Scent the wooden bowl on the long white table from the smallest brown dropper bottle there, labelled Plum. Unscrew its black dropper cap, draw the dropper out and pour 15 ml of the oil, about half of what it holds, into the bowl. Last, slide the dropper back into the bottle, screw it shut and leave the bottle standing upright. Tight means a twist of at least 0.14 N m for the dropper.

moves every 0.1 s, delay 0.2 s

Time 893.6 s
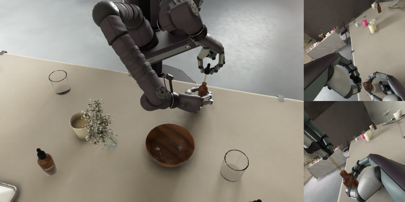C547 R555688438555536575581498441028t516517640i523561641m505560641r491537557l477536552e460614466 L556658439498600498400498501016t515474640i523443640m506443640r491464558l477465552e529596535

hold
L500503502i498507497
Lt501486497i498508497m500506498
Lt502485497
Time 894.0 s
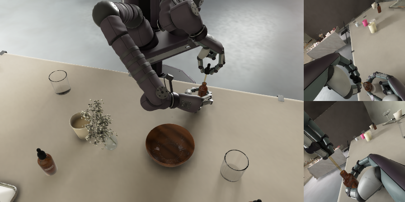C547 R555688438555536575581498441028t516517640i523561641m505560641r491537557l477536552e460614466 L556658439498600498400498501016t515474639i524444640m506443639r491464558l477465552e529596535

Lt502484496i499509497m500507498
hold
Lt502485497m500506498
Lt502486497i498508497
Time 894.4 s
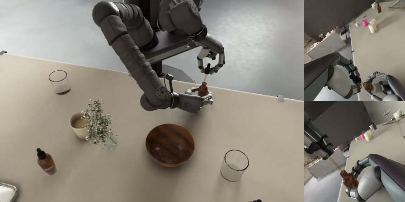C547 R555688438555536575581498441028t516517640i523561641m505560641r491537557l477536552e460614466 L556658439498600498400499501016t515474639i524444640m506443640r491464558l477465552e529596536

Lt502487497i498507497m500505498
Lt502488497
Lt501489498
Lm500504499
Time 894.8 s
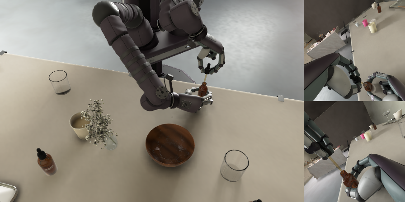C547 R555688438555536575581498441028t516517640i523561641m505560641r491537557l477536552e460614466 L556658439498600498400499501016t515474639i524444640m506443640r491464558l477465552e529596536

hold
Lt502488497
L500501502i499506498
L500498502
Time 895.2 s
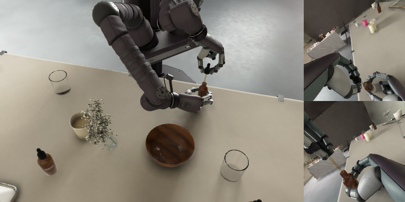C547 R555688438555536575581498441028t516517640i523561641m505560641r491537557l477536552e460614466 L556658439498600498400498501016t515474640i523444640m506443640r491464558l477465552e529596536

L501496503
L502495503
L502497503
L501500502
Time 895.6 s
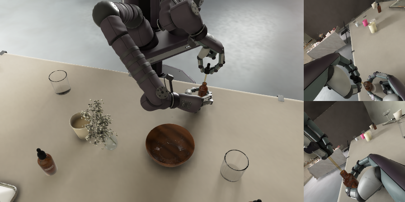C547 R555688438555536575581499441028t516518640i523561641m505560641r491537557l477536552e460614466 L556658439498600498400498501016t515474639i524443640m506442640r491464558l477465552e529596536

L500505501t501490498m500505498
L500507501
hold
hold
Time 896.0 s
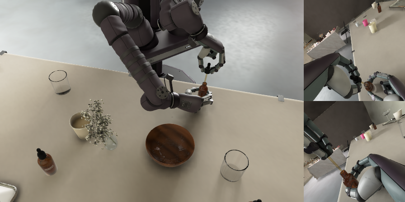C547 R555688438555536575581499441028t516518640i523561641m505560641r491537557l477536552e460614466 L556658440498600498400498501016t515474640i524443640m506443640r491464558l477465552e529595536

Lt501490498m500504498
hold
hold
L501502501m500503499
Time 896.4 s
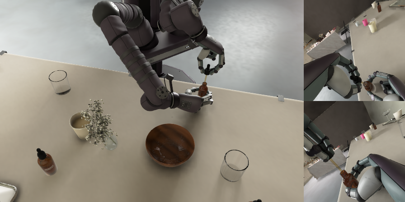C547 R555688438555536575581499441028t516518640i523561641m505560641r491537557l477536552e460614466 L556659440498600498400498501016t515474640i524444640m506443640r491464558l477465552e529596536

L501504501
R500502501 L500508501
L500511502t501491498i498506498
Rt504543486m500478490 L500513502
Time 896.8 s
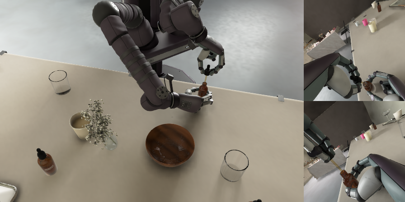C547 R555688438555536575581499441028t516518640i523561641m505560641r491537557l477536552e460614466 L556660440498600498400498501016t515474640i524444640m506443640r491464558l477465552e529596536

L501513502
L500510501
R500502501 L500507501
L500504501
